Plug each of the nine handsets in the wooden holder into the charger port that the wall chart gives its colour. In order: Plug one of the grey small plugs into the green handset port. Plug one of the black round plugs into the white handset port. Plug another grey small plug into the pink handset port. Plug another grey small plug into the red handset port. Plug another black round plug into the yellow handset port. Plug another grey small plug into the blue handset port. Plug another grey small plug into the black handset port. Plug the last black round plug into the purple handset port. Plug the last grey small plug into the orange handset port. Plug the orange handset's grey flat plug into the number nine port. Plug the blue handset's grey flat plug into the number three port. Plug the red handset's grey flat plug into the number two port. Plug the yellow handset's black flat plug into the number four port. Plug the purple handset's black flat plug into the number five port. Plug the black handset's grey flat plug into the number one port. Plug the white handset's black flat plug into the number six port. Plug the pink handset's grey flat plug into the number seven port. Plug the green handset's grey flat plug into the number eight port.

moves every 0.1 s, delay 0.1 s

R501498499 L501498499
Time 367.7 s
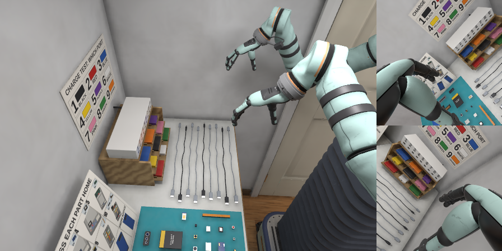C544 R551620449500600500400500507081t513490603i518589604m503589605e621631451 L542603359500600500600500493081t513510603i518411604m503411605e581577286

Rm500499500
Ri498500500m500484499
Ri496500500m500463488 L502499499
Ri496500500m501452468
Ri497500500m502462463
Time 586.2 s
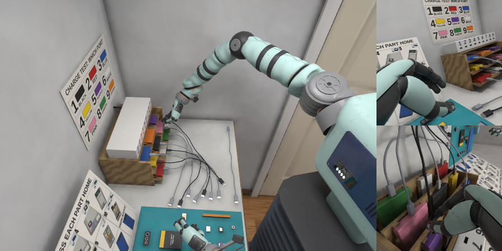C544 R474683443428568516494517402000t513531605i513548606m505537556e547591438 L499682326484569570584547473026t513480604i518442605m504442605e568650230

hold
R500498499
R498497499e491500494
R496497499e489500491
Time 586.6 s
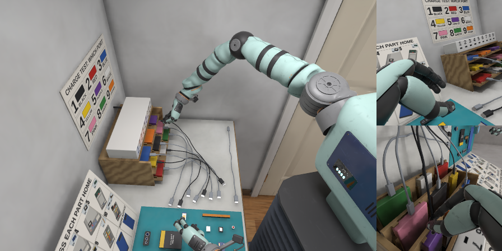C544 R474683443428568516494516402000t513531605i513548606m505537556e546591437 L499682326484569570584547473026t513480604i518442605m504442605e568650230

R496497499e491501493
R498497499
R498498499
R499498500501500501500
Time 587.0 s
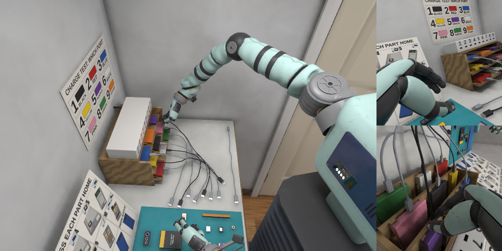C544 R472683443428568516494517402000t513531605i513548606m505537556e543591435 L499682325484569570584547473026t513480604i518442605m504442605e568650230

hold
R500498499
hold
hold
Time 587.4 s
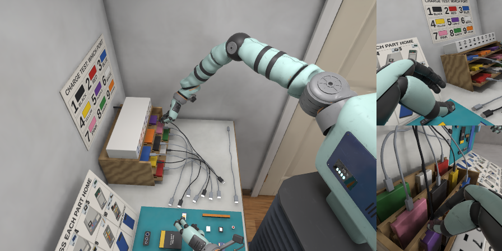C544 R471682443428567516494517402000t513531605i513548606m505537556e543591435 L499682325484569570584547473026t513480604i518442605m504442605e568650230

hold
Rt500508498i501492498m500500501
R500499499t501514495i502486495
R499499499t502521492i504479491m500500499
Rt502525488i505474487m500500498
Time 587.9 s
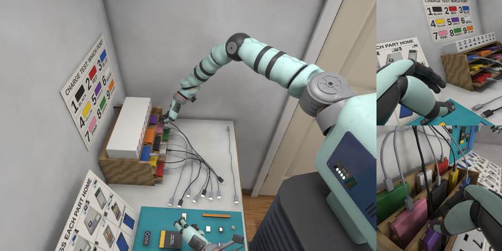C544 R471683443428567516494517402000t513532605i513548606m505537557e543592435 L499682325484569570584547473026t513480604i518442605m504442605e568650230

hold
Rm500500498
Rm500500498
hold
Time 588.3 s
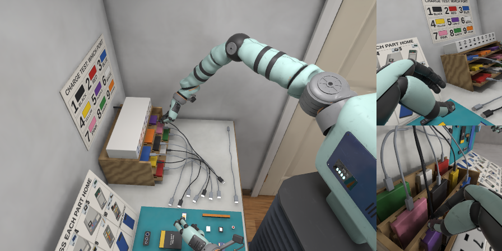C544 R471683443428567516494517402000t513533604i514548606m505537555e543592435 L499682326484569570584547473026t513480604i518442605m504442605e568650230

R498498499504500499500
R496498499509500499500
R496498498511499499500
R496499497511499499500
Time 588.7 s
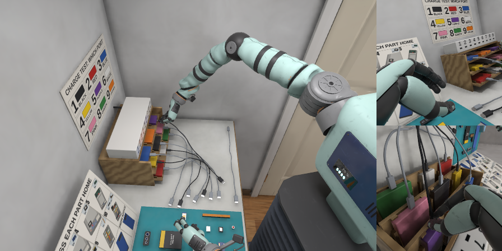C544 R470683443429567522494526403000t513534604i514548606m505537554e542589434 L499682325484569570584547473026t513480604i518442605m504442605e568650230

R496499498507500500500
R496499499
R495499500
R495498499
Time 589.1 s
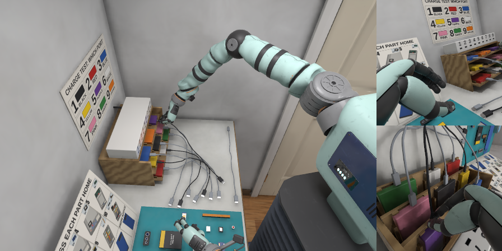C544 R470683443429565527495533406000t514534604i514548606m505537554e542588434 L499682325484569570584547473026t513480604i518442605m504442605e568650230

R495498499
R494499499
hold
hold
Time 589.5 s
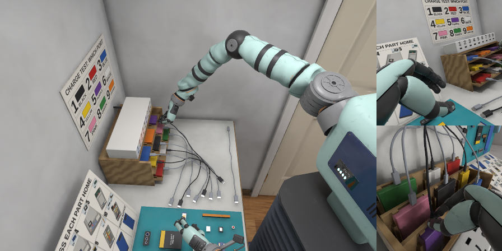C544 R469683443429565527495533406000t515534604i514548606m505537554e542589433 L499682325484569570584547473026t513480604i518442605m504442605e568650230

R494499499
Rt500523489i505474486m500501499
hold
R495499499
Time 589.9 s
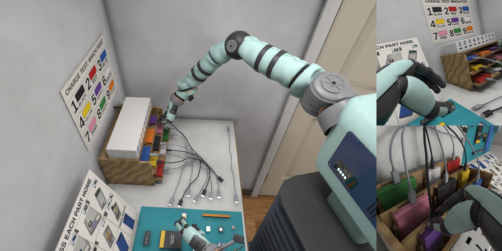C544 R469683443429565527495533406000t515533604i514548606m505538553e541589433 L499682326484569570584547473026t513480604i518442605m504442605e568650230

hold
R495498499
hold
Rt498524489
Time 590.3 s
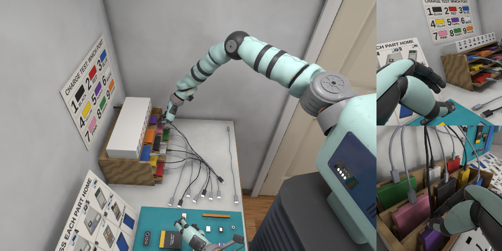C544 R469683443429565527495533406000t515533604i513547606m505538553e541589433 L499682325484569570584547473026t513480604i518442605m504442605e568650230

hold
Rt499527486i506471484
R496498501500497500500t499530484i506469482
R496498501500494500500i507469481
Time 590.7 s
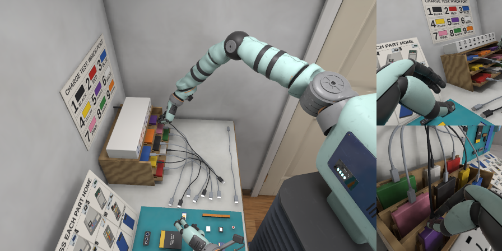C544 R468683443429565526495533406000t515533605i513547606m505538553e541589433 L499682325484569570584547473026t513480604i518442605m504442605e568650230

R496498501501495501500
R495498500
hold
R494498499
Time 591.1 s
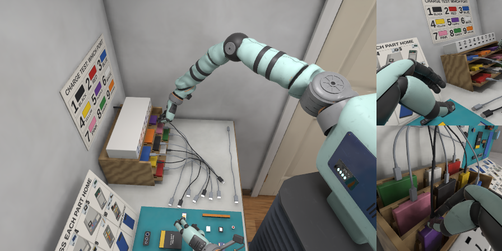C544 R468682444427565523501534406000t515533604i514547606m505538553e540590432 L499682325484569570584547473026t513480604i518442605m504442605e568650230

hold
hold
R496498499
hold
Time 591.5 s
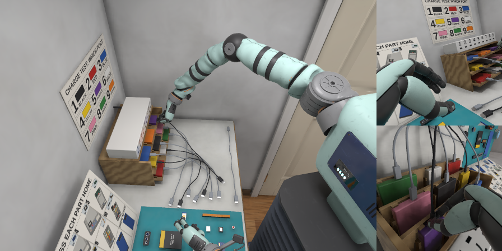C544 R467682444427565523501534406000t514534604i514546605m505538553e540590432 L499682326484569570584547473026t513480604i518442605m504442605e568650230

hold
hold
R498498499t498523489i505474486
R499498499t497518492i504479490e504502504
R500498499t496515494i503482492e505502505
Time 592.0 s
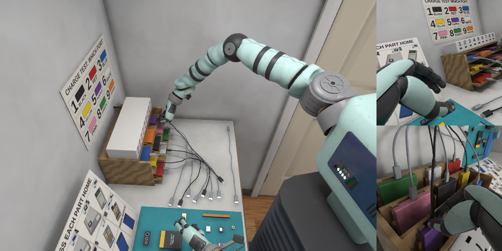C544 R467682444427565523501534406000t514534604i514546605m505538553e541591433 L499682326484569570584547473026t513480604i518442605m504442605e568650230

R502498499t496512495i502484493e504501504
R502498499t496511496i502486495e502502503
R503498499t497510497i498489496e503502503
R503498498t500508497i493492496e503502503
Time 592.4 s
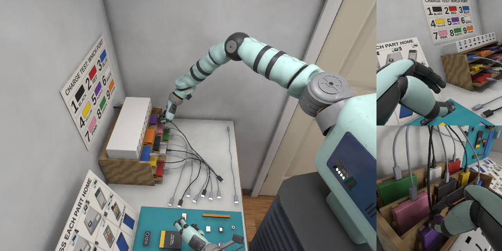C544 R468682444427565523500534406000t510534604i520546606m505538553e543590435 L499682326484569570584547473026t513480604i518442605m504442605e568650230

Rt503507498i498490496e502502502
R501498498t506508498
Rt507508498i501491497
Rt506506498i500493497
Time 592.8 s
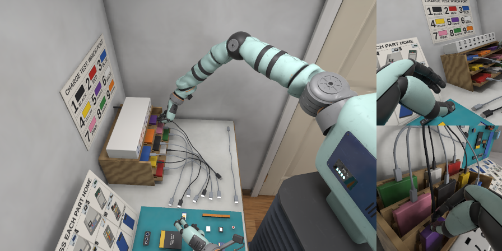C544 R469682443427565523500534406000t508533604i514546606m505538553e544590436 L499682326484569570584547473026t513480604i518442605m504442605e568650230

R501498499t506507498i501492497m500500501
Rt505508498
Rt505505499i501495498m500499502
R503498499t504505499m500499502
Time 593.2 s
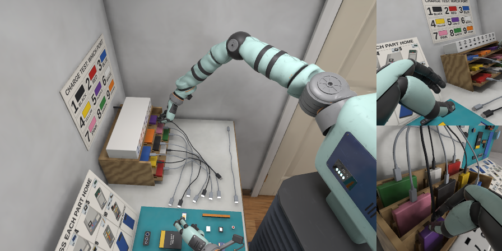C544 R468682443427565523500534406000t510532605i514547606m505538553e544590436 L499682325484569570584547473026t513480604i518442605m504442605e568650230

R504499499m500499502
R504499499t504506499m500500502
hold
R503498499
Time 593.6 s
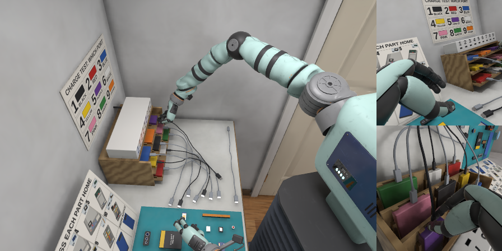C544 R469683443427565523500534406000t511531605i514547605m505537556e544590436 L499682325484569570584547473026t513480604i518442605m504442605e568650230

hold
Rt504508497
Rt504509497i500493498
Rt503507498i500495499
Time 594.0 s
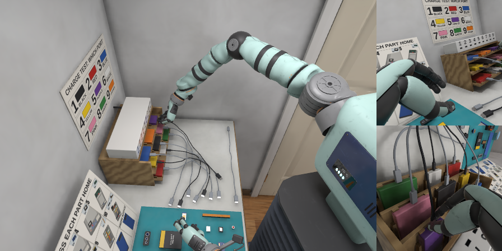C544 R469683443427565523500534406000t512531605i514547605m505537556e544590436 L499682326484569570584547473026t513480604i518442605m504442605e568650230

Rt501502500i500498500
Rt500499501i501500500
Rt500498500i501501499
Rt500497500i500501499
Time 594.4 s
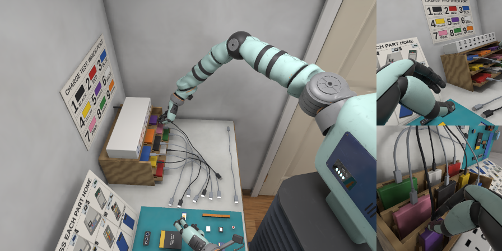C544 R469683443427565523501534406000t511530605i514549606m505537556e544590436 L499682325484569570584547473026t513480604i518442605m504442605e568650230

Rt500497499i500502499
Rt500493500i499505500m500500501
Rt501493500i499508500m500499503
Rt501495500i499506500m500499504
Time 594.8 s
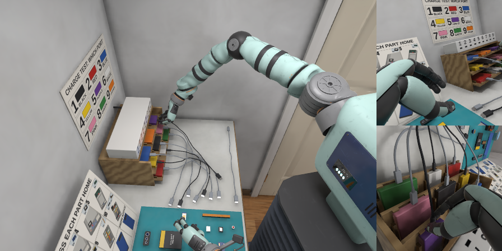C544 R469683443427565523500534406006t511526605i514552605m505537557e544590436 L499682326484569570584547473026t513480604i518442605m504442605e568650230

Ri499502500
hold
Rm500500502
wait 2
R503496499
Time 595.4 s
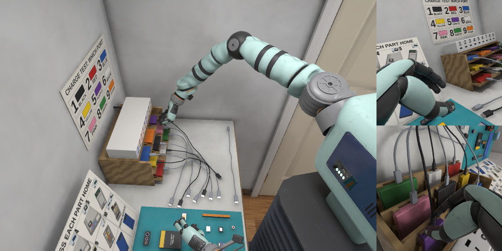C544 R469683443427565523501534406011t512522605i512556605m506536562e544590436 L499682326484569570584547473026t513480604i518442605m504442605e568650230

R505494499
R508489499
R510486498
R514486498499501500500
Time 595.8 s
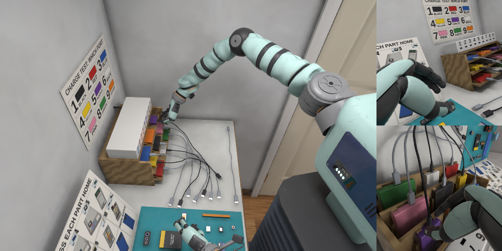C544 R472679443427564523500534406011t512522605i512556605m506536562e548586438 L499682326484569570584547473026t513480604i518442605m504442605e568650230

R517487499499503500500
R520492499499507502500
R522497498498512504500
R524499498498515504500
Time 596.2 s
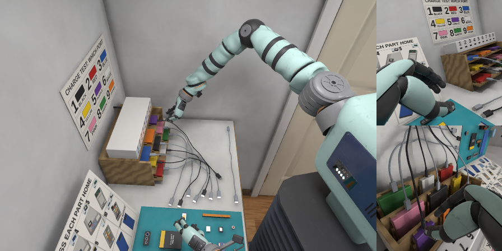C544 R480676443428563530489532406011t512522605i512556605m506536562e558583443 L499682325484569570584547473026t513480604i518442605m504442605e568650230

R526499499498516504500
R525499500498516504500
R523499500499514504500
R523500500499514504500
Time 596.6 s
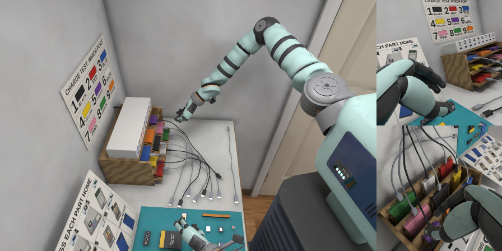C544 R491677443434560545465528411011t512522605i512556605m506536562e569583448 L499682326484569570584547473026t513480604i518442605m504442605e568650230

R525501501499516504500
R526502503499517504500
R526502505499518504500
R527502505498518504500
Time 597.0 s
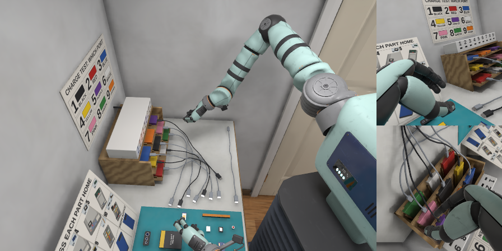C544 R502678445443557559442524422011t512522605i512556605m506536562e573582449 L499682325484569570584547473026t513480604i518442605m504442605e568650230

R527503504498517504500
R528503503499517504500
R528503503499517504500
R529504504499517504500
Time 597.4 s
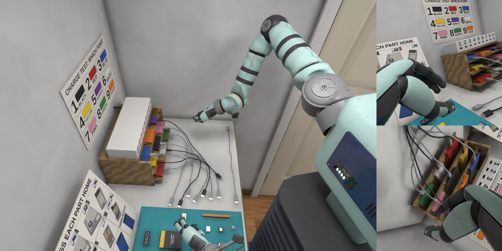C544 R514680447457556571423518439011t512522605i512556605m506536562e574583450 L499682325484569570584547473026t513480604i518442605m504442605e568650230

R531505504499517504500
R534509504499516504500
R536513505499516504500e494517501
R538516505499516504500
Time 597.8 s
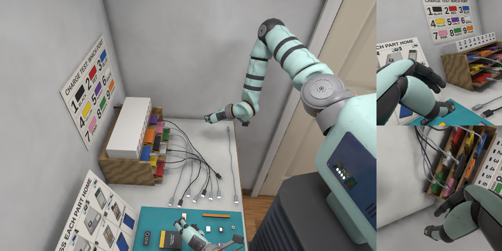C544 R529685449473556579409511460011t512522605i512556605m506536562e572588450 L499682326484569570584547473026t513480604i518442605m504442605e568650230

R539518505499516504500
R536520505499516504500
R533523507499516504500
R527523508499516504500
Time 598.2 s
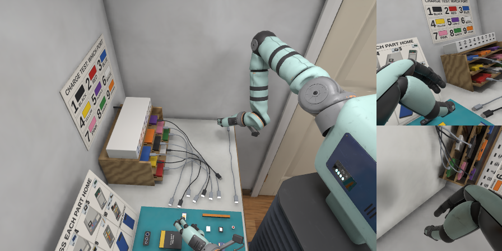C544 R545694452489556582402505483011t512522605i512556605m506536562e568600450 L499682325484569570584547473026t513480604i518442605m504442605e568651230

R519523507499515504500
R512523507499512503500
R508521506499508502500
R505517505500505501500
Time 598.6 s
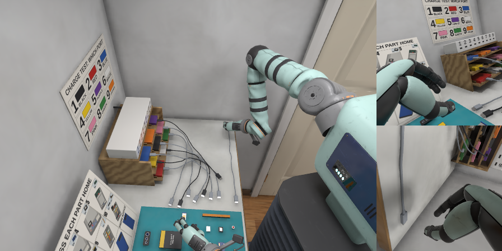C544 R552705456501557582400500501011t512522605i512556605m506536562e566611449 L499682326484569570584547473026t513480604i518442605m504442605e568651230

R503514505500503500500
R502511504500502500500
R501506502
R501502500499501500500
